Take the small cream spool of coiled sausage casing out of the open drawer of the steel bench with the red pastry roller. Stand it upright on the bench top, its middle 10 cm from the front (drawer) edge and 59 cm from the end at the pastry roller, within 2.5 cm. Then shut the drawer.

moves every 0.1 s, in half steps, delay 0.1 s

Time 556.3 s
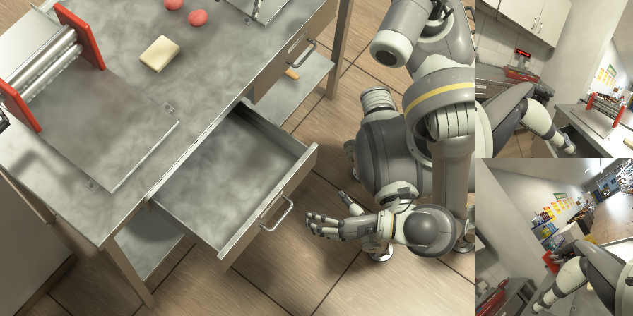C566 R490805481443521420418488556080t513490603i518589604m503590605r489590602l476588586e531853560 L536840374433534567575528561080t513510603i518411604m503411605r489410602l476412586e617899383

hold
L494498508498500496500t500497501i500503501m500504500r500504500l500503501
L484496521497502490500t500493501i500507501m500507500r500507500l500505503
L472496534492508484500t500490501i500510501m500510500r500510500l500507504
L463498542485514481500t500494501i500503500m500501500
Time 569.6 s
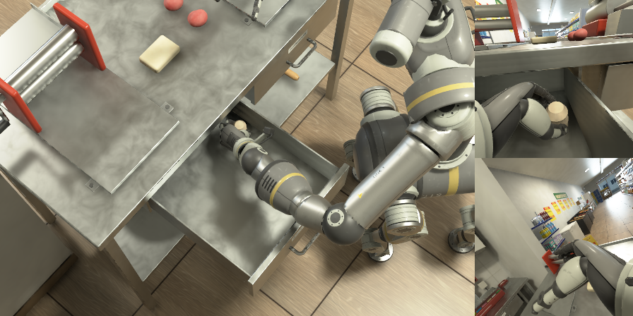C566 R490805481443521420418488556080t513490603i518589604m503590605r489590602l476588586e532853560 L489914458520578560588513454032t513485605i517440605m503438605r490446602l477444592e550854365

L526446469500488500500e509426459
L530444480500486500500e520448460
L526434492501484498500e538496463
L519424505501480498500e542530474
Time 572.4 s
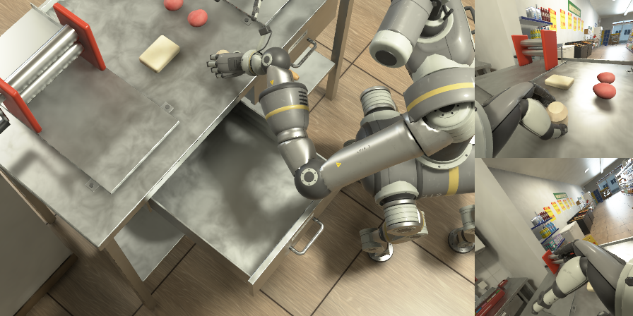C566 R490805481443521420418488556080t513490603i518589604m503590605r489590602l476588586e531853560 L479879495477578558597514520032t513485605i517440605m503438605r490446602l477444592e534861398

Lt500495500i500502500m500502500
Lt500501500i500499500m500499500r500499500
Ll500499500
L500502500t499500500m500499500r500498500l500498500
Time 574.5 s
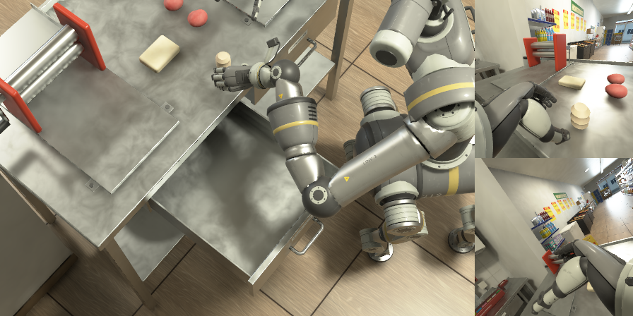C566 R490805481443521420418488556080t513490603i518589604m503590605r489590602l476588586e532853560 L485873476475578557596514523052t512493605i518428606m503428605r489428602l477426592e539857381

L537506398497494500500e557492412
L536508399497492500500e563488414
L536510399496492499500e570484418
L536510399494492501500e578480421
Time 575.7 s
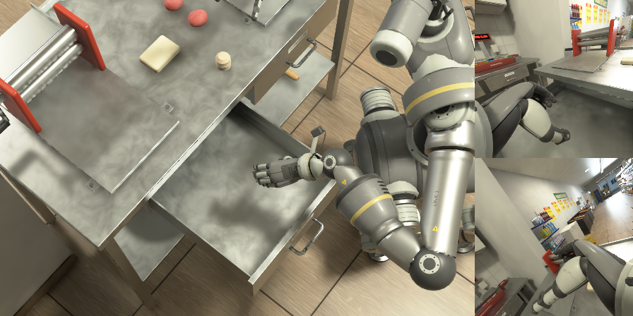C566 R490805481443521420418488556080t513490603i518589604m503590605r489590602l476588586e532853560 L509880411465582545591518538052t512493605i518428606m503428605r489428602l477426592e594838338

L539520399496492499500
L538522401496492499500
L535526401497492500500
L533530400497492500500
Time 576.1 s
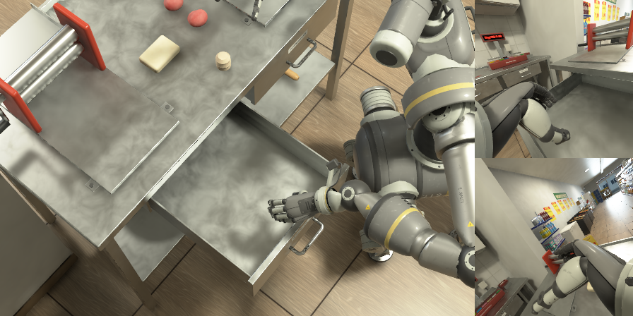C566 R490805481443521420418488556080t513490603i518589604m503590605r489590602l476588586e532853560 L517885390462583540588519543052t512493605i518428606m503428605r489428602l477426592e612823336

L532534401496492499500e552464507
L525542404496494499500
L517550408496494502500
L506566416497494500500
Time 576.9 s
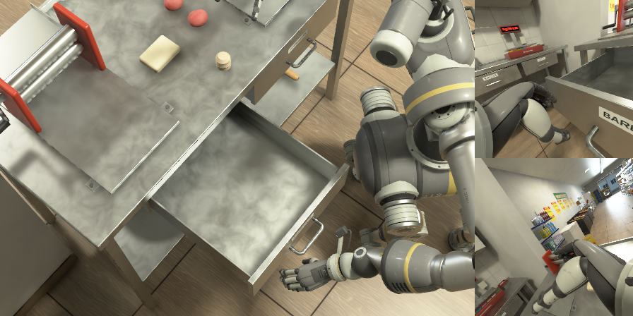C566 R490805481443521420418488556080t513490603i518589604m503590605r489590602l476588586e532853560 L519910358459585534585521548052t512493605i518428606m503428605r489428602l477426592e613826336

L478534503
L489516504
L496504502
hold
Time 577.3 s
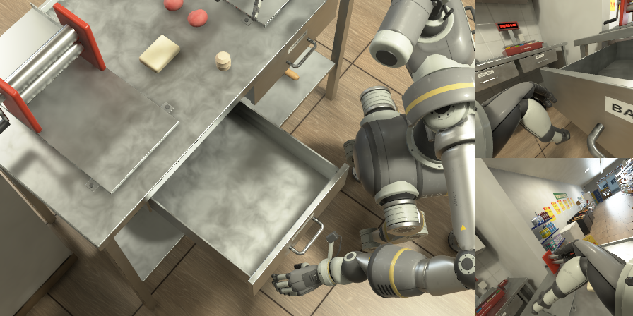C566 R490805481443521420418488556080t513490603i518589604m503590605r489590602l476588586e532853560 L516914358459585534585521548052t512493605i518428606m503428605r489428602l477426592e609830336

hold
L486500512
L471500525
L454500540
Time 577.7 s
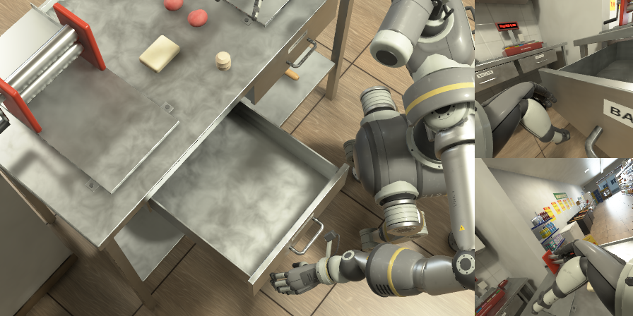C566 R490805481443521420418488556080t513490603i518589604m503590605r489590602l476588586e532853560 L514914360459585534585522549052t512493605i517429605m503428605r489428602l477426592e606831336

L441500551
L426500564
L416500571
L409500577i502499500
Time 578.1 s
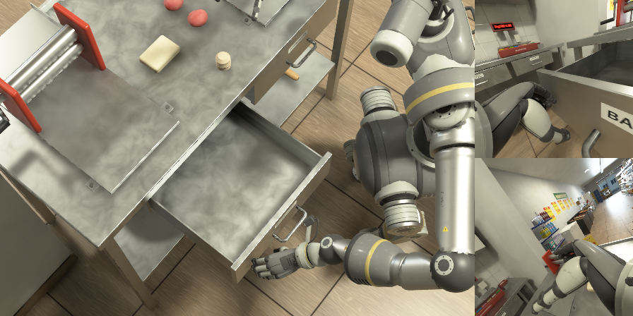C566 R490805481443521420418488556080t513490603i518589604m503590605r489590602l476588586e532853560 L499914372459585534585521549052t512493605i517429605m503428605r489428602l477426592e594838338

L409500577e407530527
L409500577i502498500e405526533
L409498577e404524540
L411498578e406522547
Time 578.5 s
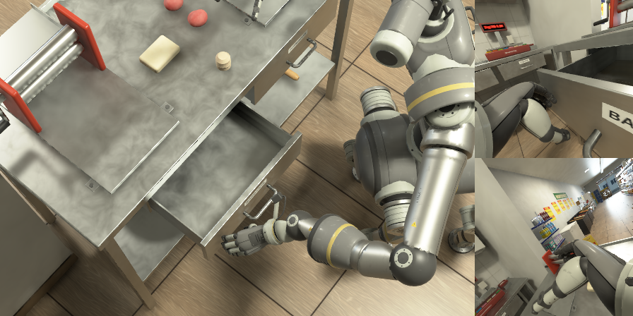C566 R490805481443521421418488556080t513490603i518589604m503590605r489590602l476588586e531853560 L480914388459585534585521549052t512493605i518429605m503428605r489428602l477426592e574844345

L411498578
L411498578i501497500
L410498575
L417500570e423510565
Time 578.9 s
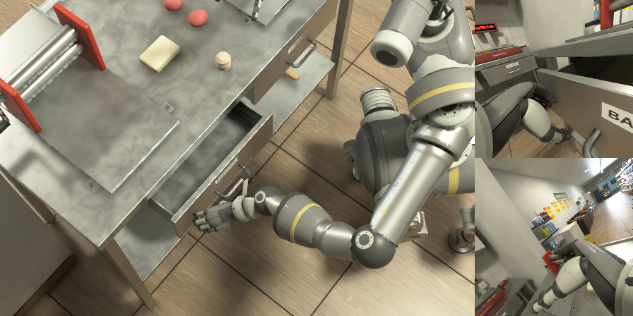C566 R490805481443521421418488556080t513490603i518589604m503590605r489590602l476588586e532853560 L464914402459585534585521549052t512493605i517429605m503428605r489428602l477426592e560848353

L428500561
L446498544
L464498531
L475498519
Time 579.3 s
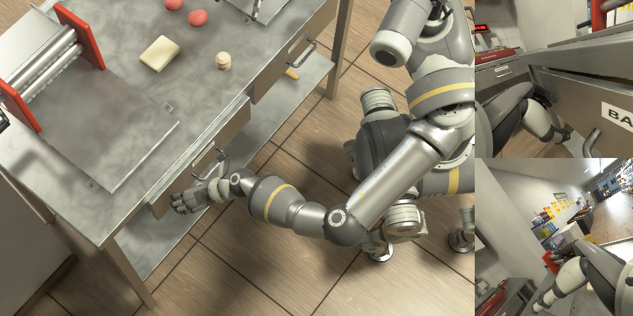C566 R490805481443521420418488556080t513490603i518589604m503590605r489590602l476588586e531853560 L450914414459585534585521549052t512493605i518428605m503428605r489428602l477426592e546850367

L483500515
L486500512
L490500510
L491500508
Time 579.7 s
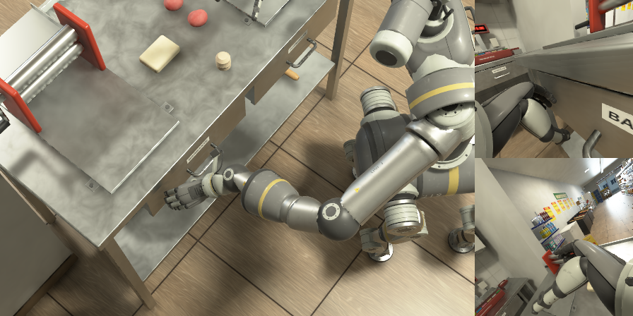C566 R491805481443521420418488556080t513490603i518589604m503590605r489590602l476588586e531853560 L447914415459585534584521549051t512493605i516430605m503428605r489428602l477426592e543850370

L494502508i503496500
hold
Li504494500
L498502506t500501500i504492500m500499500r500499500l500498500
L511500496t500504500i505488500m500496500r500496500l500496499
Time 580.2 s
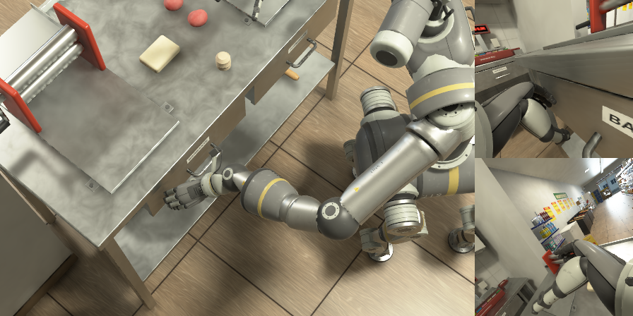C566 R490805481443521420418488556080t513490603i518589604m503590605r489590602l476588586e531853560 L447914415459585533584522549051t512493605i516431605m503428605r489428602l477426592e543851370

L527498481i505488500e520488470
L547486458i504490499
L562474444i499501500
L565460444i497505501
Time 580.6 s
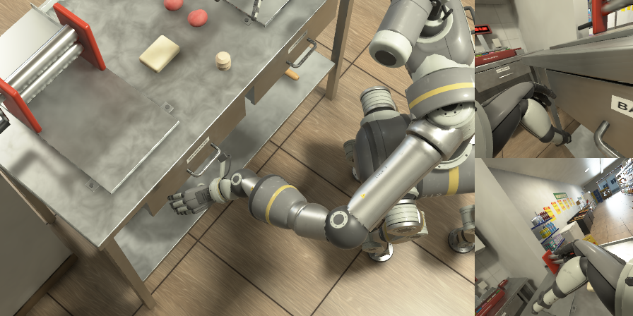C566 R490805481443521420418488556080t513490603i518589604m503590605r489590602l476588586e531853560 L456911408459585534585522549062t512497605i521419605m503425605r489424602l477423591e551847361

L556452452
L541458466i498503500
L526470479
L510484490e510482490
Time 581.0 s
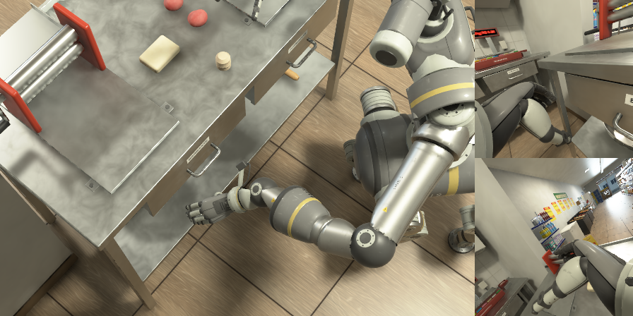C566 R490805481443521420418488556080t513490603i518589604m503590605r489590602l476588586e531853560 L465903401459585534585522549060t512497605i518424605m503425605r489424602l477423591e561842351

hold
L500500500
hold
hold
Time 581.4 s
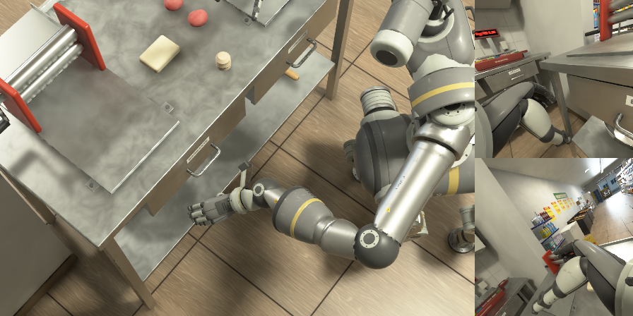C566 R490805481443521420418488556080t513490603i518589604m503590605r489590602l476588586e532853560 L465902400459585534585521548060t512497605i518424605m503425605r489424602l477423591e561841351

hold
hold
hold
hold
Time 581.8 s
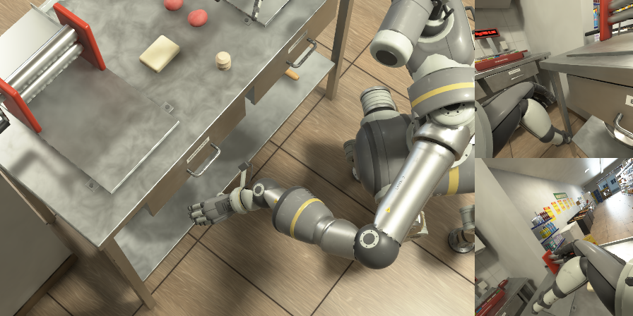C566 R490805481443521420418488556080t513490603i518589604m503590605r489590602l476588586e532853560 L465902400459585534585521548060t512497605i518424605m503425605r489424602l477423591e561840351

hold
hold
hold
hold
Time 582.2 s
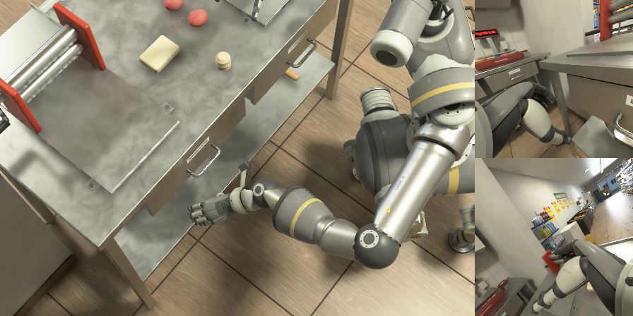C566 R490805481443521420418488556080t513490603i518589604m503590605r489590602l476588586e532853560 L465902400459585534585521548060t512497605i518424605m503425605r489424602l477423591e561840351

done
